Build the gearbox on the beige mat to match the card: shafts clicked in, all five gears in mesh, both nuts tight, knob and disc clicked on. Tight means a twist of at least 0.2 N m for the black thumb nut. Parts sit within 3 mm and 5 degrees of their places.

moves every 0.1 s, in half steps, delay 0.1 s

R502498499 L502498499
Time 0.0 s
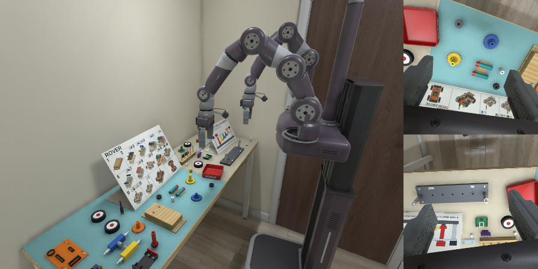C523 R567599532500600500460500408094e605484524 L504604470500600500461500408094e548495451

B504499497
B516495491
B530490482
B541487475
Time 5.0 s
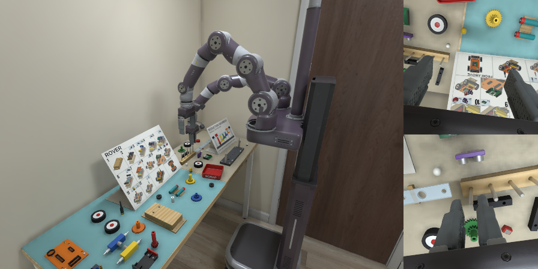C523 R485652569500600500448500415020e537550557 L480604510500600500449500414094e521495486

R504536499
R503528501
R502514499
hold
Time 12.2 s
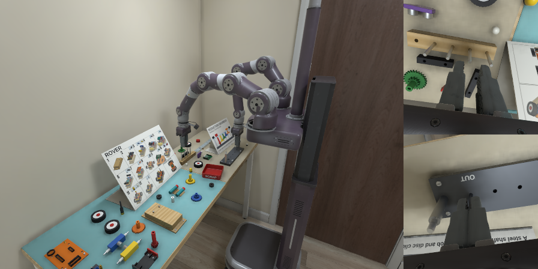C523 R564659578500600500449500414004e563532579 L472645547500600500448500415020e509539513

hold
hold
R502496499498500501514
R502498499
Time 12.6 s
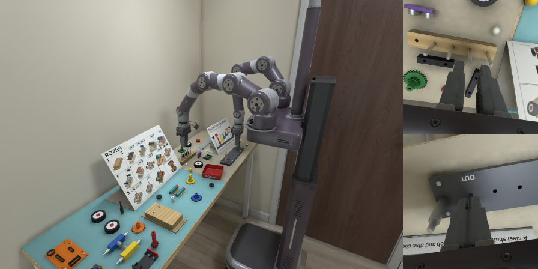C523 R564659578500600500449500414004e563532579 L472645547500600500448500415020e509539513

hold
hold
L502502499
L500520500
R502496499 L500540500
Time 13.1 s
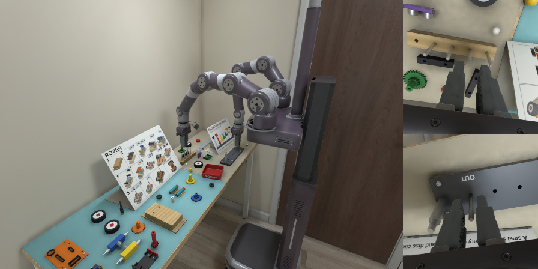C523 R564659578500600499449499414018e563532580 L472646547500600500448500415020e509541513

R499480498 L500548500
R499462498 L500548500
R502458499 L501542497
R502464499 L501534497
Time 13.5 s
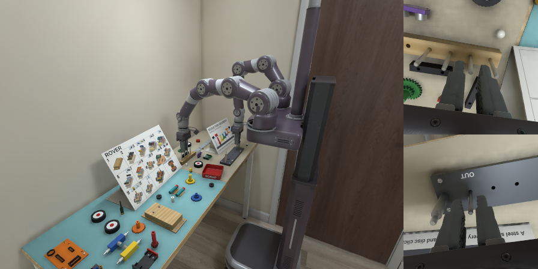C523 R564655578500600499449499414018e564528579 L472655548500600500448500415020e508548514

R502480499 L502518499
hold
hold
R501498497 L501498497500500500480
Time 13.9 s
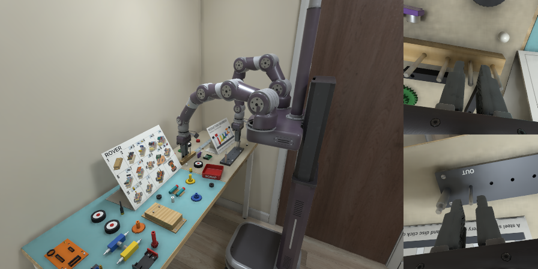C523 R564650578500600499449499414018e566524578 L472660547500600500448500415020e508553514

hold
hold
hold
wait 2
R513484508 L502470499
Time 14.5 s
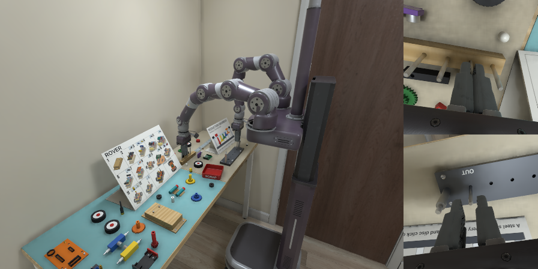C523 R564650578500600499449499414018e566524578 L472660547500600500448500415005e508553514

R525468519 L502438499
R542470534 L503412498
R556480544 L509402496
R551488540 L531408499
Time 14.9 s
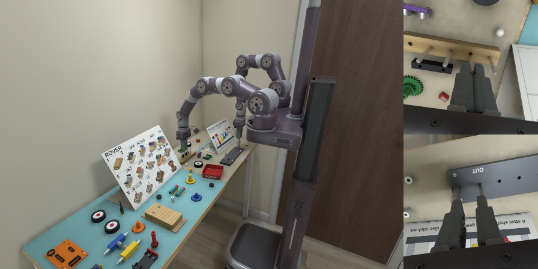C523 R571645584499600499449499414018e575518584 L472646547499600501448500415005e509537513

R534492530502502499500 L555426504
R517494515 L580454504
L596482503
L603496506
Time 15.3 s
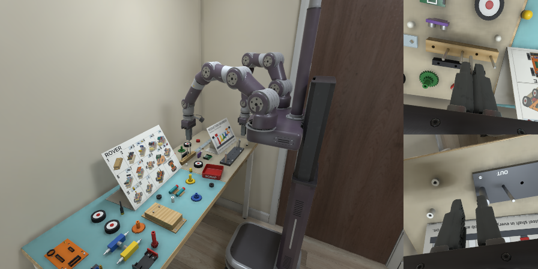C523 R577644590500600500448499415018e580517586 L483634548499600500448500414005e516525513

L605498506
R502498499 L605498506
L607498505
L606500504
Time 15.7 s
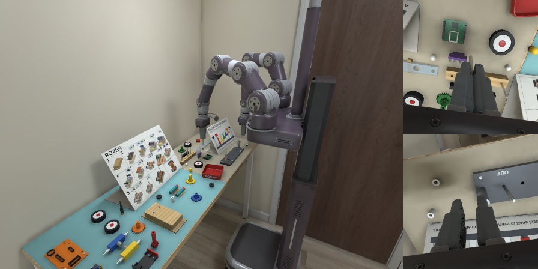C523 R577644590500600500448500415018e580517586 L508633551499600500448499414005e531517518

L604500505
L604500505
L605500506
L603506506
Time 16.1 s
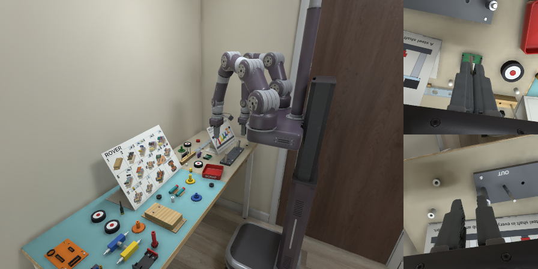C523 R577644590500600500448500415018e580517586 L530634552499600500448499415005e544515521

L594516504
L572536503
L544552502
L522560500
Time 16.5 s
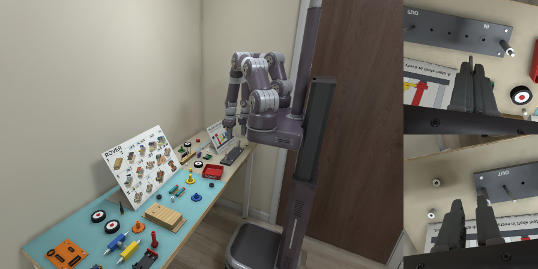C523 R577644590500600500448500415018e580517586 L546638554499600500448499415005e553517524

L506562498
L502558499
L501548497
L502528496501500502500
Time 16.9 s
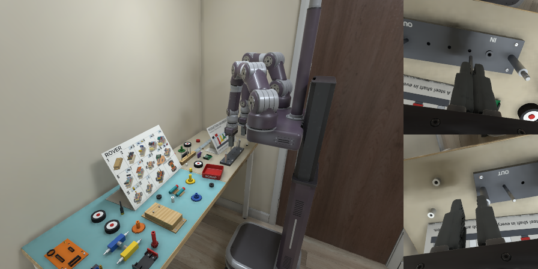C523 R577644590500600500448500415018e580517586 L549651554500600500448500415005e553528529

hold
hold
hold
hold
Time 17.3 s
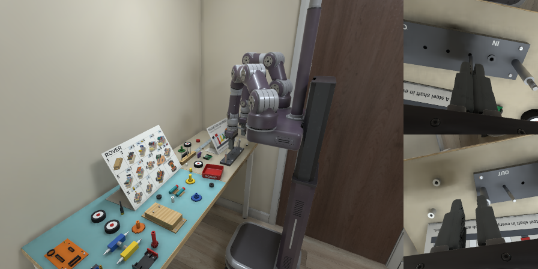C523 R577644590500600500448500415018e580517586 L549655554499600500448500415005e554532530

hold
L500500500
L500504500
L500506500
L500506500
L500506500
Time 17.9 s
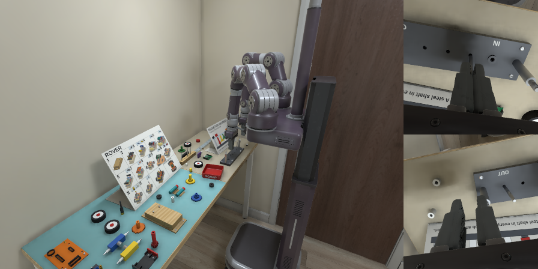C523 R577644590500600500448500415018e580517586 L549656554499600500448499415005e554533530

L501506497
L501506497
L501506497
L501506497
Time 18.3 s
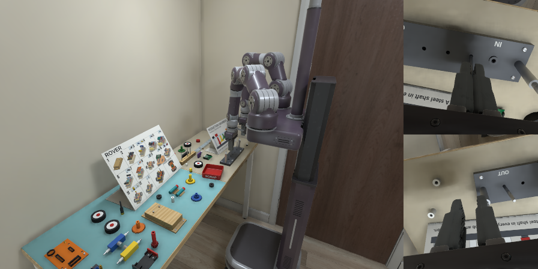C523 R577644590500600500448500415018e580517586 L549657555499600500448500415005e553534531

L501506497
L501506497
L502506499
L502508499
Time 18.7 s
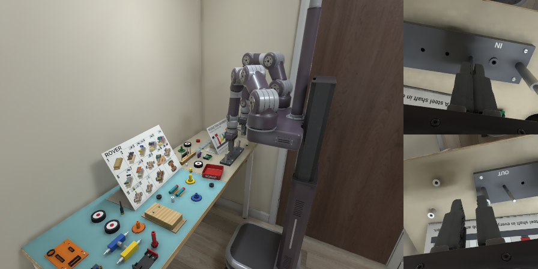C523 R577644590500600500448500415018e580517586 L549659554499600500448500415005e553535531

L501512497
L501514497
L501516497
L501512497
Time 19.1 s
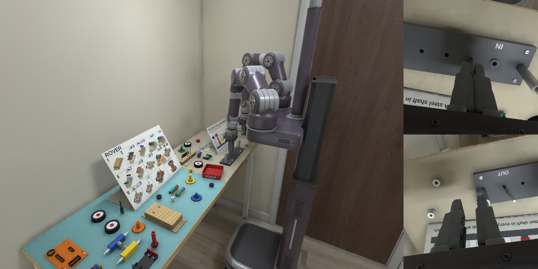C523 R577644590500600500448500415018e580517586 L549660554499600500448499415005e553537531

L501498497
hold
hold
hold
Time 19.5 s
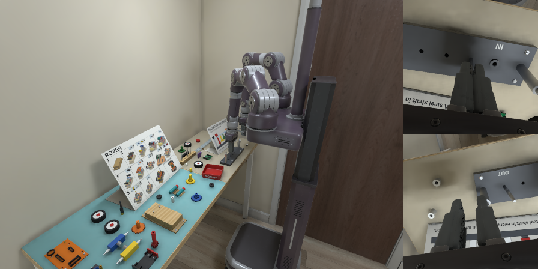C523 R577644590500600500448500415018e580517586 L549660554499600500448500415005e553537531

hold
hold
hold
L502496499
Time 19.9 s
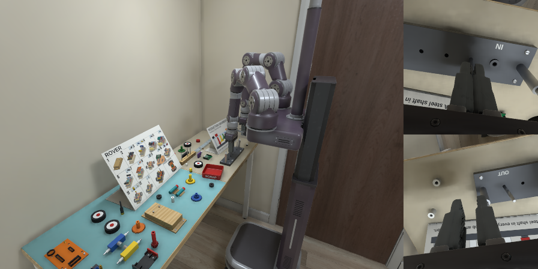C523 R577644590500600500448500415018e580517586 L549660554499600500448499415005e553537531

hold
hold
hold
L501498497
